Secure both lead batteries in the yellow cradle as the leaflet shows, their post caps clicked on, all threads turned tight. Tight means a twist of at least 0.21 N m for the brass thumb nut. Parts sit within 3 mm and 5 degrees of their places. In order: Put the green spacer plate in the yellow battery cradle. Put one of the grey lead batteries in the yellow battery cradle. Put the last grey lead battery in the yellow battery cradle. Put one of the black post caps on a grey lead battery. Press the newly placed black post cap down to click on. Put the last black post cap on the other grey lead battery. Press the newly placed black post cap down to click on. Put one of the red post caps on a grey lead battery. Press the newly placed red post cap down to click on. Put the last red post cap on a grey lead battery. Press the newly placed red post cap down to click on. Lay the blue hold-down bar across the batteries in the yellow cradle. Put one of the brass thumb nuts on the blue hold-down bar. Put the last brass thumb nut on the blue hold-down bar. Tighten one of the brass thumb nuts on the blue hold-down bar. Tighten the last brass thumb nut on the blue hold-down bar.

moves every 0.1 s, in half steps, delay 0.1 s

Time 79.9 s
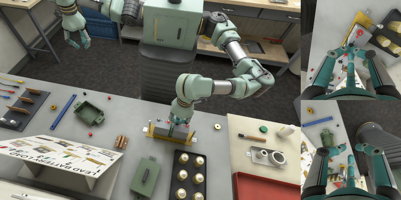C555 R419623411500600500584500554027t500478646i519511647m481510646e385590466 L531662332500600500574500433000t500507647i507496648m493496647e598615350

L503528500t500492496i490506494m511506494
L503530500t500491495i489507493m512507493
Lt500490495i487507492m513508492
Lt500489495i486508492m514508492
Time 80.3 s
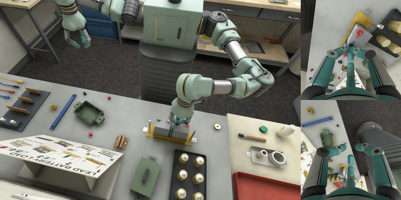C555 R419623411500600500584500554027t500478646i519511647m481510646e385590466 L531663332499600500574500433000t500507647i507496647m493496647e598616350

Lt500488494i485509491m515509491
Lt500487494i484509490m516509490
Lt500487493i483510489m517510489
Lt500486492i482511488m518511488
L504530502t500485492i481511487m519511487
Lt500484491i480512486m520512486
R500502497 L504526502
R495522491 L504506502t500489494i485509490m515509490
R488546482 L508480504t500497498i495503496m505503496
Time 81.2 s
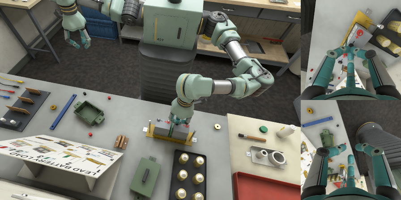C555 R419623411500600500584500554027t500478646i519511647m481510646e385590466 L531663332499600500574500433000t500507647i507496647m493496647e598616350

R479572471 L529456513500498500500t500507500i504498499m495498499
R475590466 L553434526498496501500t500504500i503499500m497499499e547468510
R472600466e495526494 L580434543498492501500t500509500i508496500m492496500e571472520
R472602466e494536487 L596442551500490500500t500504500i504498500m496498500e583478525
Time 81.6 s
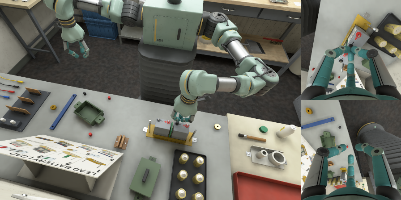C555 R415636405500600500584500554027t500478646i519511647m481510646e383595465 L535657334500600500575500434005t500511646i509495646m491495646e603612351

R470602463 L604450551502490499500t500508500i508495500m493495500
R468606461 L603452550502490499500t500504500i504498500m497498500
R468606461 L600454550502490499500t500507500i507496500m493496500
R471606464 L600452550500490500500t500504500i504498500m496498500
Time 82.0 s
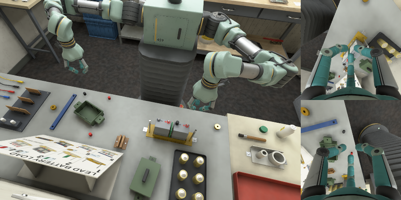C555 R408658397500600501584500554027t500478646i519511647m481510646e382602462 L555646344500600500579500439020t500519646i516491646m485491646e624607360

R478604474 L603454553500490500500t500507500i506496500m493496500
R486600483 L604454551500490500500t500504500m496498500
R495580491 L604454551502490499500t500506500i506496500m494496500
R499558498 L604454551502490499500
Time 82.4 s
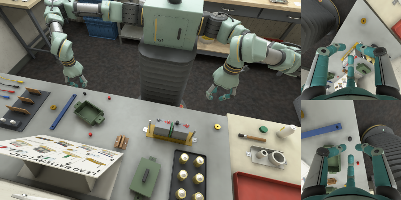C555 R404678392500600501584500554027t500478646i519511647m481510646e382606457 L574637354499600499583500444034t500525646i522487646m478488646e640602372

R501530502 L602454551502492499500t500505500i504498500m495497500
L602454551502492499500
L599454551502490499500
L597456549500490500500
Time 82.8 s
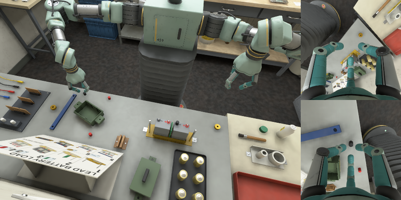C555 R404684392500600500584500554027t500478646i519511647m481510646e382607457 L593629363500600500586500449045t500530646i526485646m473484646e654599389

L581462542500492500500
R500498500 L564470533500494500500
R500498500 L536482519
hold
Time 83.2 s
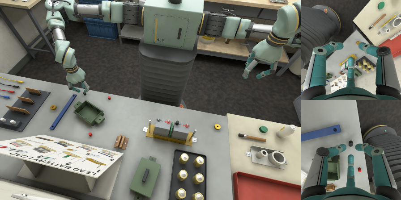C555 R404684392500600500584500554027t500478646i519511647m481510646e382607457 L607623370499600500589501454045t500531646i526485646m473484646e660599400

hold
hold
hold
hold
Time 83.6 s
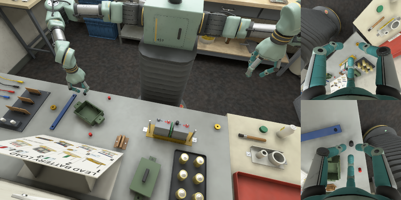C555 R404684392500600500584500554027t500478646i519511647m481510646e382607456 L608622371500600500589500454046t500531646i526485646m473484646e661598401

hold
hold
R498498501 L498498501
hold
L500498503
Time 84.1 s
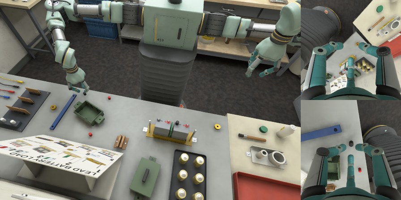C555 R404684392500600500584500554027t500478646i519511647m481510646e382607456 L608622371500600500589500454046t500531646i526485646m473484646e661598401

hold
hold
R501506504
R499514506
R498524504
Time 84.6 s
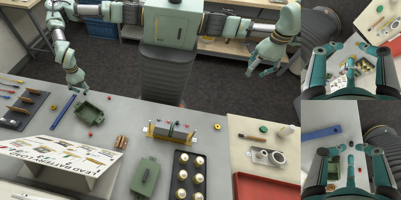C555 R404685392500600500584500554027t500478646i519511647m481510646e382607456 L608622371500600500589500454046t500531646i526485646m473484646e661598401

R498528504
R500528503
R500522503
R501516502
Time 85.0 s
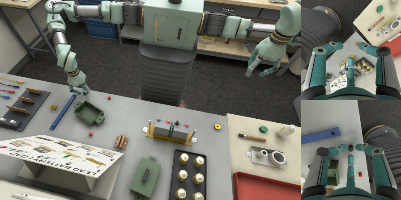C555 R404690392500600500584500554027t500478646i519511647m481510646e382609456 L608622371500600500589500454046t500531646i526485646m473484646e661598401

R501512502
hold
hold
hold
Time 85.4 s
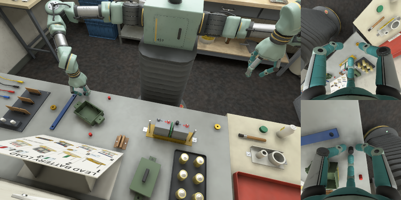C555 R404692392500600500584500554027t500478646i519511647m481510646e382609455 L608622371500600500589500454046t500531646i526485646m473484646e661598401

Rt500505500i495497500m504498500
hold
Rt500505500i495497500m504498500
Rt500505500i495497499m504498500
Rt500505500i495497500m504498500
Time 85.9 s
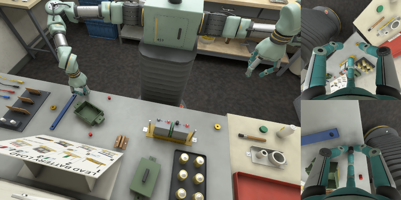C555 R404692392500600500584500554016t500484646i514508647m485508647e382609455 L608622371500600500589500454046t500531646i526485646m473484646e661598401

Rt500505500i495497500m504498500
Rt500503500i499500500m501500500
Rt500504498i494497496m506496497
Rt500509495i488493492m513493493
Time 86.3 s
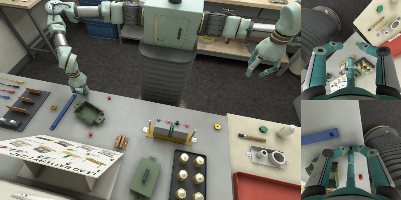C555 R404692392500600500584500554012t500487647i512507647m487508647e382609455 L608622371500600500589500454046t500531646i526485646m473484646e661598401

Rt500512493i483490489m517490489
Ri485491490
hold
hold
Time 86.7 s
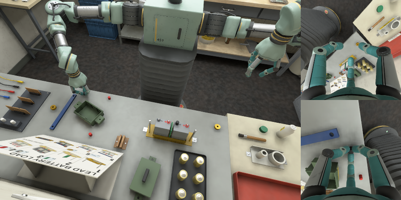C555 R404692392500600500584500554009t500488646i511506646m488507646e382609455 L608622371500600500589500454046t500531646i526485646m473484646e661598401

R504472499500498500500i485492491
R515448493500496500500
R543440477500488500500
R575450465500480500500
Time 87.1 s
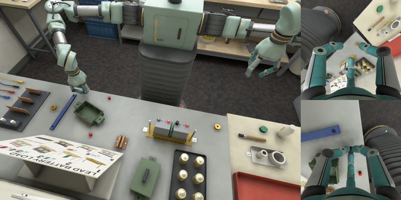C555 R405687391500600500583500555009t500488646i511506646m488507646e382608455 L608622371500600500589500454046t500531646i526485646m473484646e661598401

R596460452500474500500
R605464448500472500500
R605466448500470500500e530464395
R605466448500470500500
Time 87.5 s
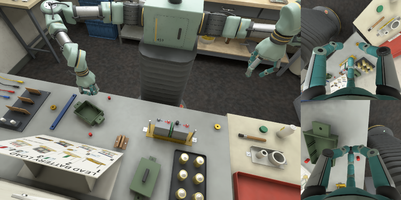C555 R425679381500600500571500570009t500488646i511506646m488507646e386602437 L608622371500600500589500454046t500531646i526485646m473484646e661598401

R603464449500470500500
R603466449502470499500
R602466447500472497500
R602466447499472498500
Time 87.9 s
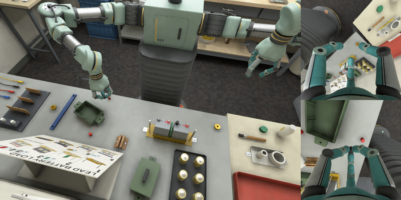C555 R442674372499600501558500581009t500488646i511506646m488507646e392597422 L608622371500600500589500454046t500531646i526485646m473484646e661598401

R602466447499472498500
R603466449500470500500 L500498503
R602466447500470500500e581472416
R602466447499472498500e586472422
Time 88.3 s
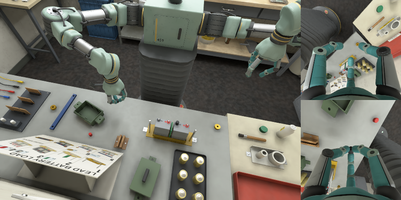C555 R464667361499600501540500592009t500488646i511506646m488507646e409591401 L608623371500600500589500454046t500531646i526485646m473484646e661598401

R602464447499472498500
R602466447499472498500
R600466449499470498500
R600466449499470498500i485493492
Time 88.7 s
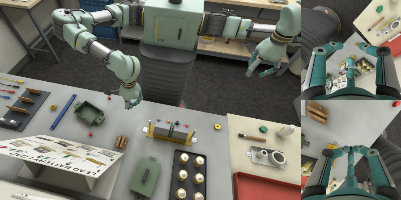C555 R481662352500600501525500597009t500488646i511506646m488507646e421588391 L609623371500600500589500454046t500531646i526485646m473484646e661599401

R600466449500470500500
R600466449500472500500
R597470451499472498500
R588478456497476500500
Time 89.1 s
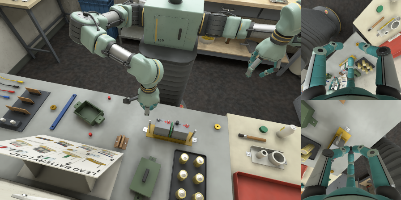C555 R502655341500600501504499600009t500488646i511506646m488507646e445584380 L609623371500600500589500454046t500531646i526485646m473484646e661598401

R561502470497482500500t500507496i489496494m511493494
R533522486
R507524496499496498500
Rt500508496
